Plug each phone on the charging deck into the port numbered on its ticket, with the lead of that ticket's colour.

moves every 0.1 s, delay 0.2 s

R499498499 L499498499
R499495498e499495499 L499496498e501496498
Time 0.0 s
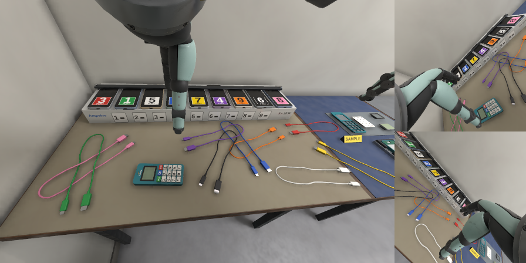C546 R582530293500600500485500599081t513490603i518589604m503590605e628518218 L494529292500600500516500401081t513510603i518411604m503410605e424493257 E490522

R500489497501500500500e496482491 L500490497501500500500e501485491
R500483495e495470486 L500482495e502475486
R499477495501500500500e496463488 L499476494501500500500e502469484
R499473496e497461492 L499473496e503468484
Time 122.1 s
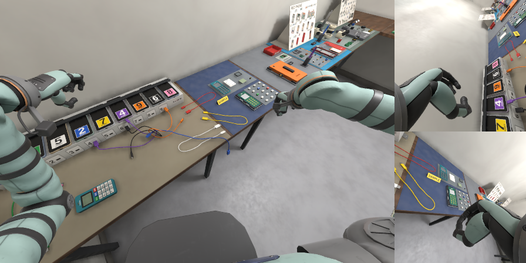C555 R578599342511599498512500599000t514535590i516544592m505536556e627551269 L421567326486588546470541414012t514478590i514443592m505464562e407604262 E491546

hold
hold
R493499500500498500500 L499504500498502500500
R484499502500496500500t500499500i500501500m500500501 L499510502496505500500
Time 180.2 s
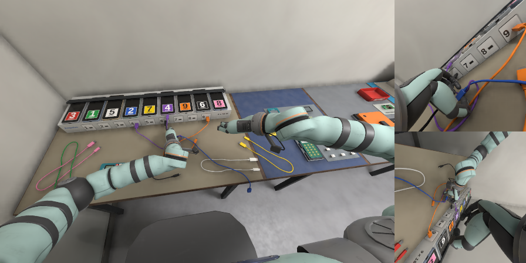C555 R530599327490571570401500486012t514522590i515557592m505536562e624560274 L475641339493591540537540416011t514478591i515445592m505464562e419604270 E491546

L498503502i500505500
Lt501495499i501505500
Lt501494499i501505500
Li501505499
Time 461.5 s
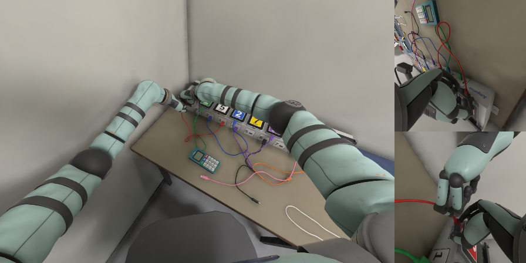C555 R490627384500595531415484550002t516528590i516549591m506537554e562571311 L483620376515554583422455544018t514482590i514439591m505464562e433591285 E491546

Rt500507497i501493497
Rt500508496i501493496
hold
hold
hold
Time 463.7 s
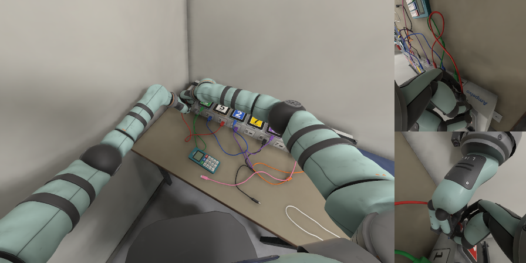C555 R490627384501595531415484551002t516529591i516549591m506537553e562571311 L488627380515554583422455544001t514472591i515452592m506464562e440588287 E491546

L501498500t500500499i500501500m500499500
L502498501t501494498i501504498m500500499
L502499503t501491496i501507496m500500498
R502498500 L503499504501501500500t501489495i502509494
R503498501 L504498505t501490496i502509496m500500497
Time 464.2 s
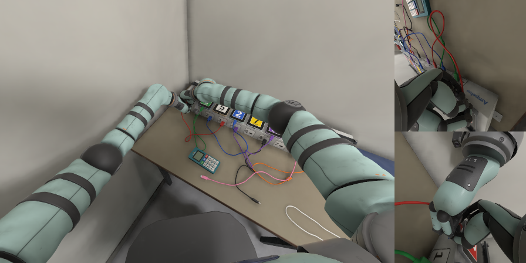C555 R490627384501595531415484551002t516529591i516549592m506537553e562571311 L489627380515554583422455544000t515469589i516455591m506463562e441587287 E491546

R504498502500501500500 L506498507i502508496m500500497
R505498503 L507498508t501490495i502509496
R505498504500501500500 L507498508t501488495i502510496m500500497
R504499503 L506500506t501488494
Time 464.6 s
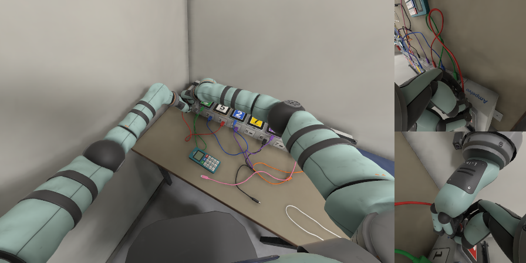C555 R491628385501595531416484551002t516529591i516549592m506537553e562571312 L490627382516553583423454544000t515469589i516455589m506463559e444585289 E491546

Li502510496m500500497
hold
hold
R503499502 Lm500499498
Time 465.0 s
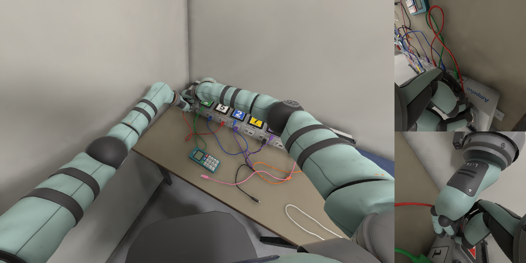C554 R492627386502595531416485552001t515529591i516549592m506537553e561572312 L491627384516553583423454544000t515469588i516455589m506463556e446583291 E491546

R502499500
R500499498
L502499503
L501499501
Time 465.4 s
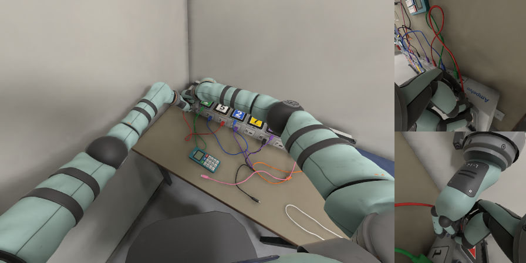C554 R492627386502595531416485552001t515529591i516549592m506537553e562572312 L491627384516553583423454544000t515469588i516455588m506463553e446583291 E491546

L501499501
Rt502511493i502488492 L501499501
Rt501507496i501491495m500501499
Rt501506496i500492495
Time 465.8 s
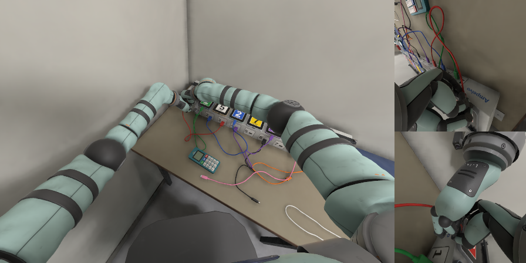C555 R491627385502595531416485552001t514529591i516549592m506537553e561571311 L490627383516553583423454544000t515469589i516455589m506462553e444585289 E491546

Rt501508495i500491494 Lt501491496i502508497
Rt502510494i502489493 L501499501t500497499i500503499
Rt502512494i502488492 L501499500t500501500i500499500
Rt503513493i503487491 L500499499t500502500
Rt502512494i502488492 L500498499t500503500i500498500
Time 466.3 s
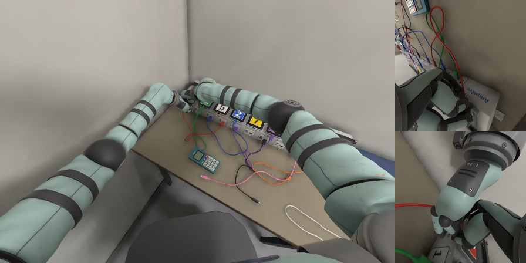C555 R491628385502595531416485552002t514529590i515549592m505538552e562571311 L490627382516553583423454544000t515469589i516455589m506462553e443585289 E491546

Ri499487492 L498495496i500497500
R500498498i501488492 L494492493t500507501i499492501m500500501
Rt503513493i502487492 L490489489t499511503i498487502m500501505
Rt503514493 L486485487
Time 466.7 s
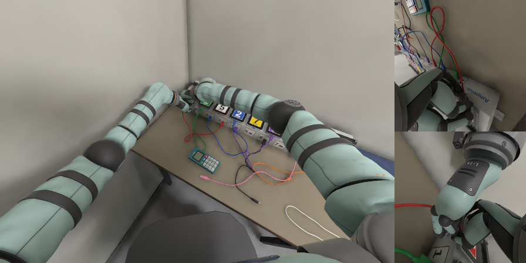C555 R491627384502595531416485552002t515529590i516549592m505538552e562571311 L490627381516553583423454544001t515471588i516453589m506462553e442586288 E491546

L486486488t499506501i499492502m500500505
L489489492m499500505
Rt503512494i503488493 L495494496m499500505
Rt502508496i502492495 L499498498499500500500
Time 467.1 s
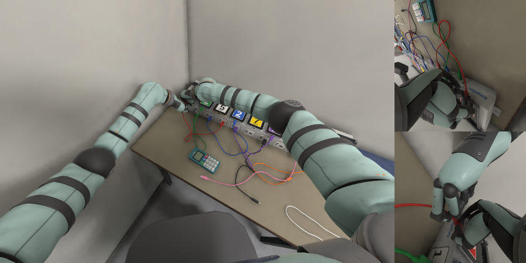C555 R491627384502595531416485552002t514529590i515549592m505538552e562571311 L485622377516553583423454544016t514481591i514441591m506463557e434590285 E491546

Rt502506497i501493496 Lm500500502
Rt502507496i502492495
Rt502506497i501493496 Lt500497500i500503500
L504502501t500495500i500505500
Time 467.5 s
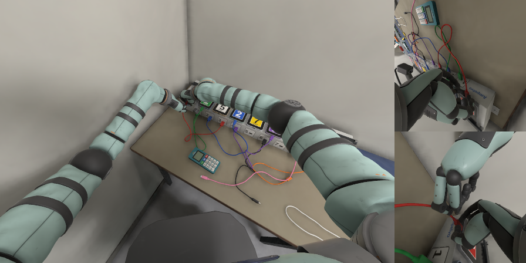C555 R491627384502595531416485552002t515529590i515549592m505538552e562571311 L483621376516554583423455544017t514481590i514440592m505463562e433591284 E491546

R500498498 L509506503i500505500
R500498498500501500500 L512509504i500505500
L512510504i500505500
L508508504t501499500i501505500
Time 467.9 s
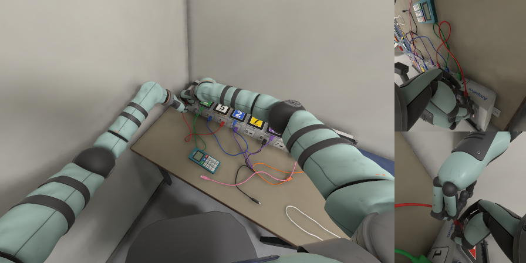C555 R491627384502595531416485552003t515528590i515549592m505538552e562571311 L486623378516554583423455544011t514477590i514444592m505464562e435590285 E491546

L504506503t501498500i501505500
Lt501497500i501505500
L500499499t500496500
hold
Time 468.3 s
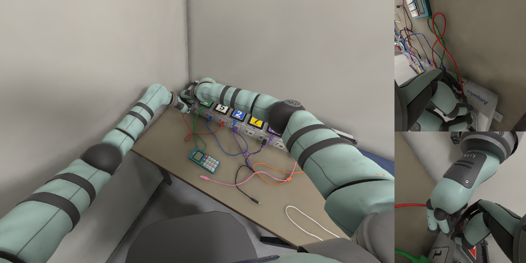C555 R491627384502595531416485553003t515528590i515549592m505538552e562571311 L489627380516554583423455544006t515475590i515450592m505464562e440588287 E491546

Lt500497500
Lt500497500
Lt500497500
Lt500500499i500502499
Lt500495497i501506497m500500498
L500498499t500499499i500501499m500500499
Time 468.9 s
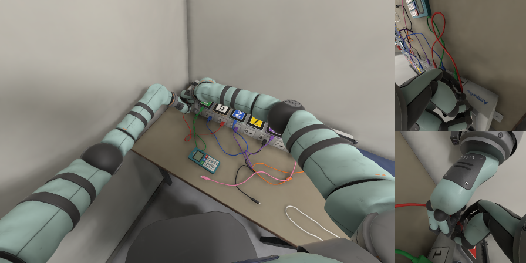C555 R491627384502595531416485553003t515528590i515549592m505538552e562571311 L489627380516554583423455544000t515470591i516452592m505464562e440587287 E491546

L501498500t500494498i500504498m500500499
L502498501t500500501i499497501m500500501
L504498503t499500502
R501498499t502507497 L505498505i499497502
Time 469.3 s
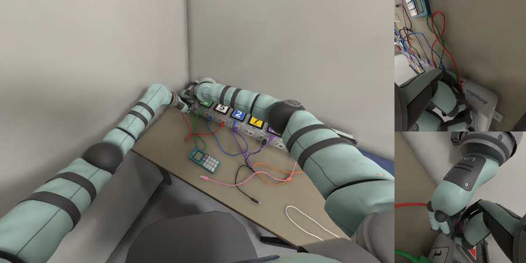C555 R491627384502595531416485553003t515528590i515549592m505538552e562571311 L489627381516554583423455544000t515468589i516455590m505464561e441587287 E491546

R502498500 L505499505
R502498501t502508497i502492496 L505498505501500499500t499501501i500500501
R503499502t502509496i502491495 L506499506t500496499i501505499m500500499
Rt502511495i502490494 Lt501491496i502509496m500500497
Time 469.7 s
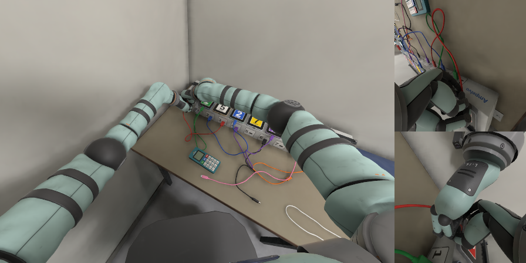C554 R492627386502595531416485553003t515528590i515549592m505538552e562571312 L490627383516553583423455544000t515468589i516453590m505464562e444584290 E491546

R503500502t501506497i501493496 Lt501488495i502511495
Rt501507496i501492495 Lm500500497
Rt501509496i502491495 L504500504m500500497
Rt501510495i502490494
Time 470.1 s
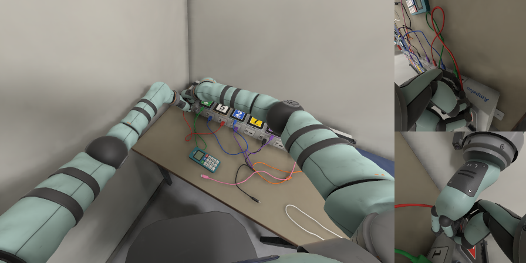C554 R492627386502595531416485553002t516529590i516549592m505538552e562571312 L491627384516553583422455544000t517468588i517453589m505463560e446583291 E491546

Rt501512494i502489493
R501500499500500501500t500513493i501487491 L504499502m500500497
R500500497t500509496i499490494 L502498500
R500500497t500510495i499489493 L502498500
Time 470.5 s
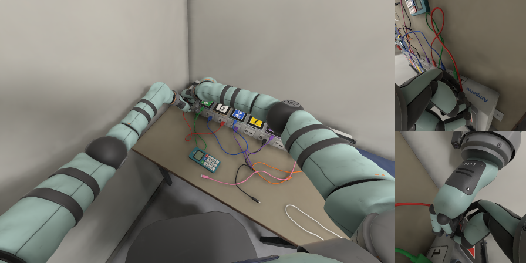C554 R492627386502595531416485553002t517529590i519549592m505538552e562571312 L490627384516553583423455544000t516469588i516454589m505463557e446583291 E491546

Rt502511494 Lm500500498
Rt503513493i503487491
Rt503514493
Lm500499499
L501498500t500494497i501505497m500500501
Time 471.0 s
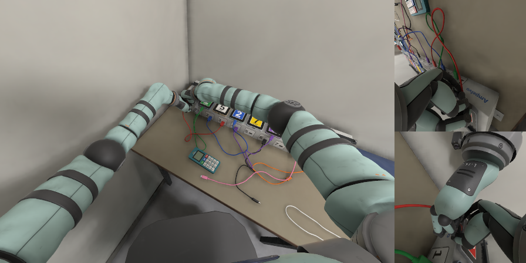C555 R491627385501595531416484553002t514529590i515549592m505538552e562571311 L490627382516553583422455544000t516468589i516454590m505463554e444585289 E491546

L501498499t499505500i499494500m500500505
R501499499 L500498499t498512502i498486501m500502507
L500498498t498514503i498485502m500500505
R500498499 L498495495m500500502
L496492492t500505500m500499503
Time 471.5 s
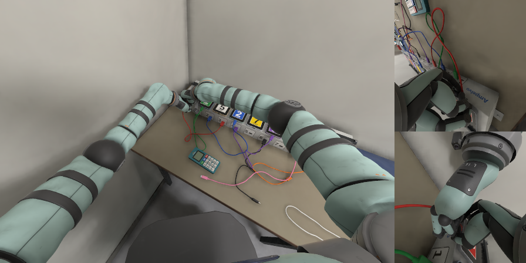C555 R491627384501595531416484552002t514529590i515549592m505538552e562571311 L490627382516553583422455544002t515472589i515450590m505464557e443585288 E491546

R500498498 L491489490t500503499i500499500
L487486488t500501499
Rt503512494i503488493 L487486488
Rt503508496i502492495 L489489491
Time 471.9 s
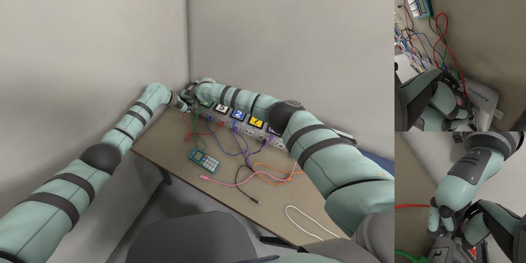C555 R491627384501595531416484552002t514529590i515549592m505538552e562571311 L487625379516553583422455544018t514482591i514439592m505464561e438588286 E491546

Rt502506497i501494496 L494493495
hold
L500498499500500501500
hold
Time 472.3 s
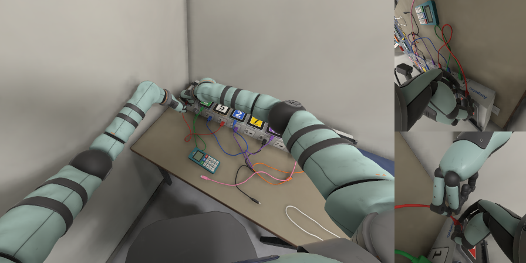C555 R491627384501595531416484553002t515529590i515549592m505538552e562571311 L483621376516553583422455544019t514482590i514439592m505463562e433591284 E491546

hold
Le510504499
Le518508497
Le521507497
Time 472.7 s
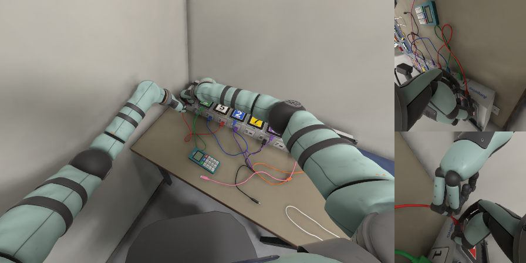C555 R491627384501595531416484553003t515529590i515549592m505538552e562571310 L483621376516553583423454544019t514482590i514439592m505463562e433591284 E491546

Rt502508497i501492496 Le522505497
Rt502506498i501493497 Le517503498
hold
Rt502506497 L499498499500499500500
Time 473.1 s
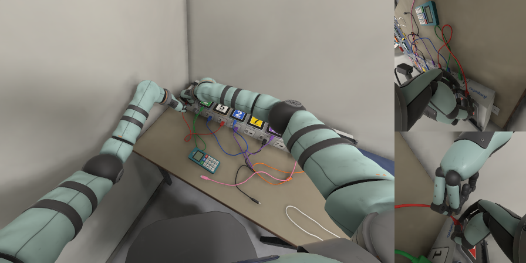C555 R491627384501595531416484553003t515529590i515549592m505538552e562571310 L483620376516553583423455544019t514482590i514439592m505463562e441595282 E491546

Rt502508496i502492495
Rt502506497i501494496
Li500501500
Rt500503499i500497499 L499497497t500498500
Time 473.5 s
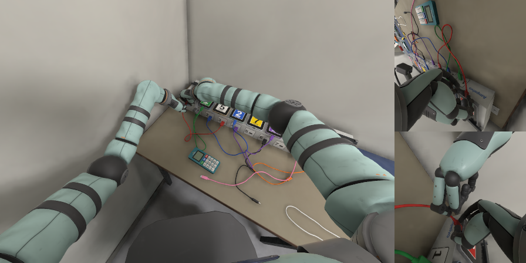C555 R491627384501595531416484553002t515529591i515549592m505538552e562571310 L483620376516553583422455544019t514482590i514439592m505463562e442595282 E491546

Rt499500500i500500501 L498495495t500496499i500505498
R500498499t500499500i500501500 L496492492t500498500i500503500e490501499
Rt500498500i500502500 L493488488t500498500i500503499e482503497
Rt501497500i500503500 L488486480t501493499i501507498m500500498e474507493
Rt500496500i499504500 L484484471t500501500i500501500m500500501e465509488
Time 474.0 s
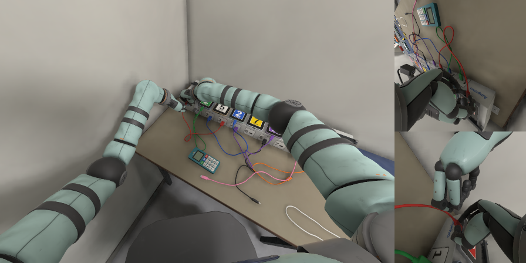C555 R490627384501595531416484553004t515528591i515550592m505538552e562571311 L482619375515553583422454544014t514480590i514442591m505463562e440596281 E491546

R500497498t499493501i499507500m500499504 L482485466t501495499i501506499m500500499e464509485
R500496498t499495500m500498506 L482487465t500502501i499497502m500500501
R499492497m500500506 L485490471
R499488495m500500505 L489493480i499496501m500500501
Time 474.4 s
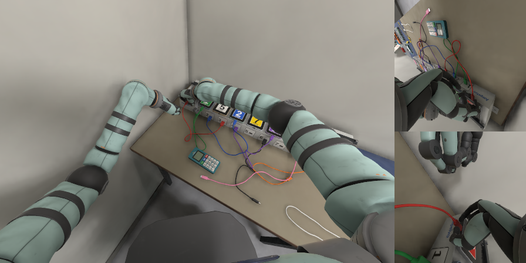C555 R491627384501595531416484553010t515524591i515554592m506538553e562571310 L476613363515553583422454543010t514477590i515446591m505463562e426600275 E491546

R496484490m500500505 L493495489
R492481483e506490502 L497497495
R489480478
R487482475
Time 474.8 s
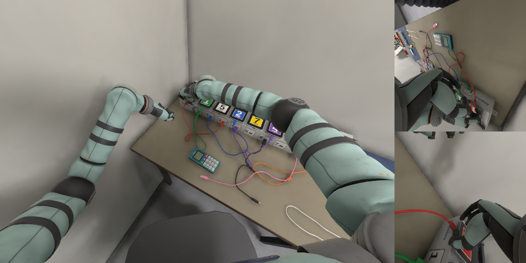C555 R490623383501595531416484553014t514521591i514558592m506537560e564569311 L471610355515553583422454543012t514478590i514443592m505463562e419603270 E491546

R489486478
R492490483
R495493490
hold
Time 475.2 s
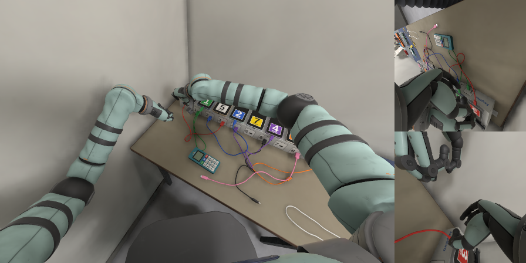C555 R484616373501595531417484553014t514521591i514558592m505537562e567566312 L471610354516553583422455544012t514478591i514443592m505463562e419603270 E491546

hold
hold
hold
Le505502501
Le518508499
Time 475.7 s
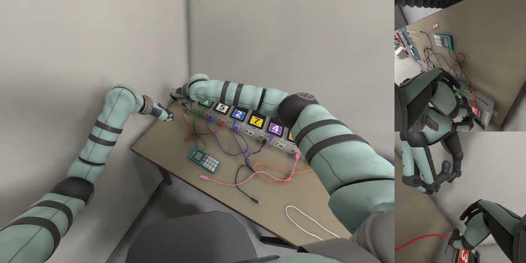C555 R483615371501595531416484553014t514521591i514558592m505537562e567566312 L471610354516553583422455544012t514478591i514443592m505463562e419603270 E491546

Le530512497
Le536511497
L501499499e539509497
Le534505498
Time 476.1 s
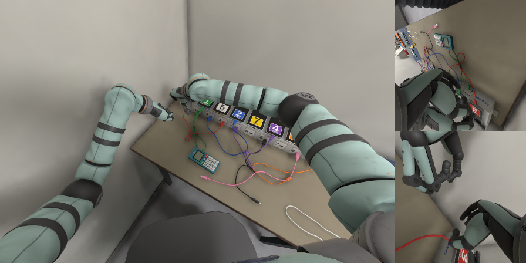C555 R483614371501595531416484553014t514521591i514558592m505537562e567566312 L471610354516553583422455544012t514478591i514443592m505463562e426607269 E491546

hold
hold
hold
hold
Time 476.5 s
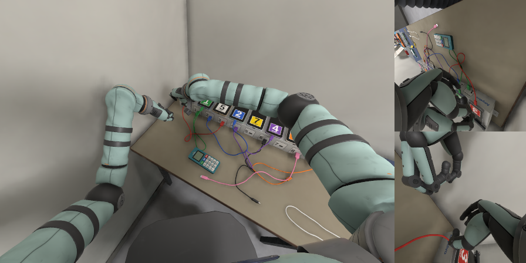C555 R483614371501595531416484553014t514521591i514558592m505537562e566566312 L471610355516553583422455544012t514478591i514443592m505463562e438609268 E491546

B500502493
B500505482
B501509469
B502512458
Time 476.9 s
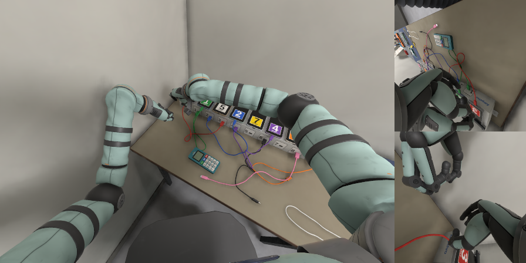C555 R483615371501595531416484553014t514521591i514558592m505537562e566566312 L471610355516553583422455544012t514478591i514443592m505463562e438609268 E491546

B502515447
B502518438
B503520432
B503521428
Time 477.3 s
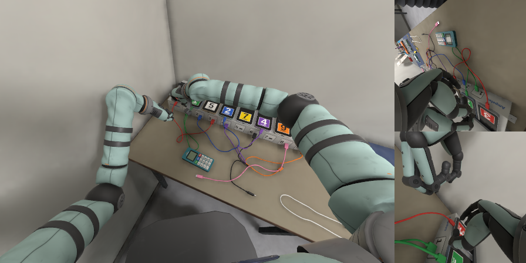C555 R483615371501595531416484553014t514521591i514558592m505537562e566566312 L471610355515553583422455544012t514478591i514443592m505463562e438609268 E491546

B503521425
B503521425
B503520428
B503519433
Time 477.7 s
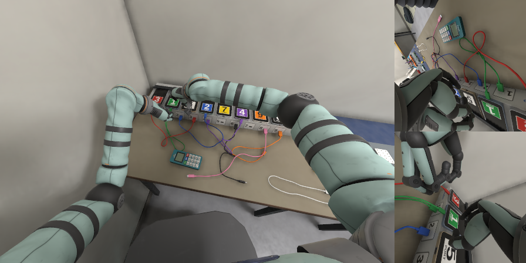C555 R483615371501595531416484553014t514521591i514558592m505537562e567566312 L471610355515553583422455544012t514478591i514443592m505463562e438609268 E491546

B502517441
B502515449
B501512459
B501508471
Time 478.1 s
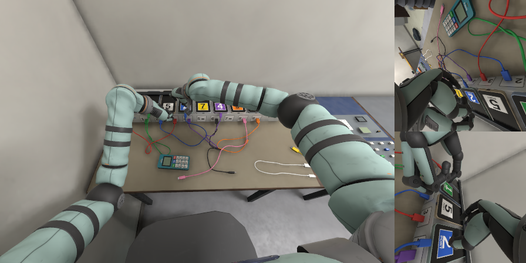C555 R483615371501595531416484553014t514521591i514558592m505537562e567566312 L471610355515554583422455544012t514478591i514443592m505463562e438609268 E491546

B501504485
hold
hold
hold
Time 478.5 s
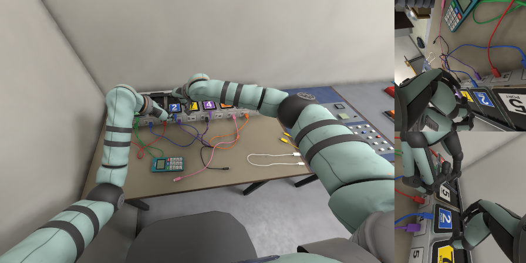C555 R483614371501595531416484553014t514521591i514558592m505537562e567566312 L471610355515553583422455544012t514478591i514443592m505463562e439609268 E491546

hold
R506498496500501500500
R514499493499503500500
R525499490499506500500
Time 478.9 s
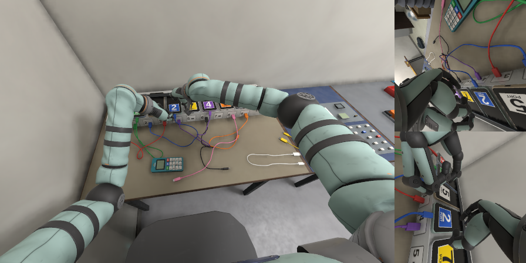C555 R483614371501595531416484553014t514521591i514558592m505537562e567566312 L471610354515553583422455544012t514478591i514443592m505463562e438609268 E491546

R535500486499508500500
R544500482498509500500
R551500480497510499500
R553500479497511499500
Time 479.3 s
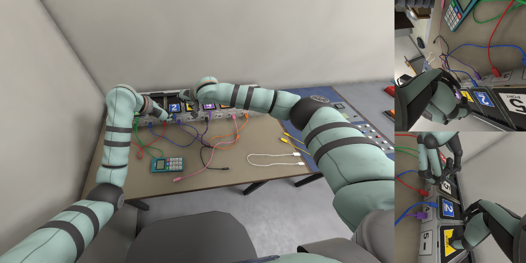C555 R493615367504595530421485559014t514521591i514558592m505537562e577567309 L471610354516553583422455544012t514478591i514443592m505463562e438609267 E491546

R553500479497512500500
R553500479497512500500
R553500479497512500500e538487476
R553501479496512500500
